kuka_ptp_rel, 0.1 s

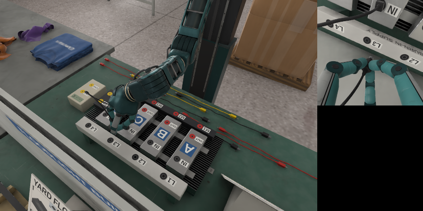R joints -11 39 69 -52 -101 -75, 638 -13 220, 34 -17 -92, 18 98 -11, 7, tips 0 -15 152, 5 3 150, -13 7 152. Torso joints 811. Base. Camera 890 317 769, -56 -37 -74, -57 82 3

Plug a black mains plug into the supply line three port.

PTP_REL {A1 0.66, A2 1.17, A3 -5.03, A4 -0.20, A5 1.76, A6 1.70}
GRIP(9.6)
